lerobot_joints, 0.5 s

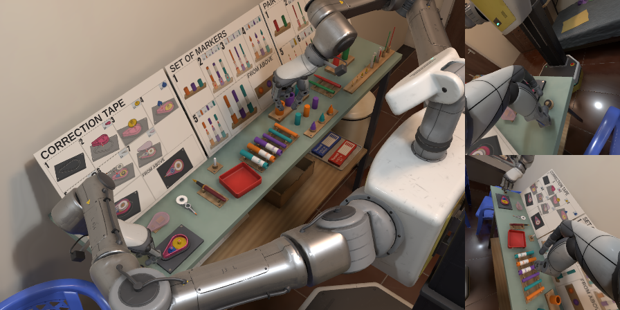R joints 84 72 -59 128 -92 64 -146, 453 -104 215, 0 0 -100, 70 71 0, 7, tips 16 33 134, 17 67 135, 7 47 80, -11 43 71. L joints 60 79 -64 96 128 -92 -108, 507 418 26, -2 -2 -100, 71 71 -3, 14, tips 16 -29 122, 18 -72 124, 7 -47 80, -11 -44 71. Torso joints 593. Base. Camera -103 799 1123, 44 -53 -72, -77 -64 0
{"right_j1.pos": 84.4, "right_j2.pos": 72.1, "right_j3.pos": -59.4, "right_j4.pos": 127.9, "right_j5.pos": -91.8, "right_j6.pos": 64.2, "right_j7.pos": -145.6, "right_grip.pos": 7, "right_thumb_x.pos": 15.7, "right_thumb_y.pos": 33.4, "right_thumb_z.pos": 133.9, "right_index_x.pos": 16.8, "right_index_y.pos": 67.2, "right_index_z.pos": 135.3, "right_middle_x.pos": 7.1, "right_middle_y.pos": 46.9, "right_middle_z.pos": 80.3, "right_ring_x.pos": -10.9, "right_ring_y.pos": 43.2, "right_ring_z.pos": 71.4, "left_j1.pos": 59.7, "left_j2.pos": 78.8, "left_j3.pos": -64.3, "left_j4.pos": 95.6, "left_j5.pos": 127.8, "left_j6.pos": -92.2, "left_j7.pos": -107.7, "left_grip.pos": 13, "left_thumb_x.pos": 16.2, "left_thumb_y.pos": -29.4, "left_thumb_z.pos": 122.0, "left_index_x.pos": 17.5, "left_index_y.pos": -72.1, "left_index_z.pos": 123.8, "left_middle_x.pos": 7.1, "left_middle_y.pos": -46.5, "left_middle_z.pos": 80.3, "left_ring_x.pos": -10.7, "left_ring_y.pos": -43.6, "left_ring_z.pos": 71.3, "t1.pos": 592.9, "forward.pos": 0.0, "left.pos": 0.0, "turn_left.pos": 0.0}

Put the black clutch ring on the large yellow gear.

{"right_j1.pos": 84.4, "right_j2.pos": 72.1, "right_j3.pos": -59.4, "right_j4.pos": 128.0, "right_j5.pos": -91.8, "right_j6.pos": 64.2, "right_j7.pos": -145.6, "right_grip.pos": 7, "right_thumb_x.pos": 15.9, "right_thumb_y.pos": 33.2, "right_thumb_z.pos": 133.9, "right_index_x.pos": 15.9, "right_index_y.pos": 67.2, "right_index_z.pos": 135.4, "right_middle_x.pos": 7.0, "right_middle_y.pos": 46.8, "right_middle_z.pos": 80.3, "right_ring_x.pos": -10.9, "right_ring_y.pos": 43.2, "right_ring_z.pos": 71.5, "left_j1.pos": 58.5, "left_j2.pos": 78.1, "left_j3.pos": -64.5, "left_j4.pos": 95.3, "left_j5.pos": 126.7, "left_j6.pos": -91.1, "left_j7.pos": -108.4, "left_grip.pos": 13, "left_thumb_x.pos": 15.8, "left_thumb_y.pos": -29.2, "left_thumb_z.pos": 122.0, "left_index_x.pos": 17.2, "left_index_y.pos": -72.1, "left_index_z.pos": 123.7, "left_middle_x.pos": 7.1, "left_middle_y.pos": -46.5, "left_middle_z.pos": 80.4, "left_ring_x.pos": -10.7, "left_ring_y.pos": -43.4, "left_ring_z.pos": 70.6, "t1.pos": 592.9, "forward.pos": 0.0, "left.pos": 0.1, "turn_left.pos": 0.0}
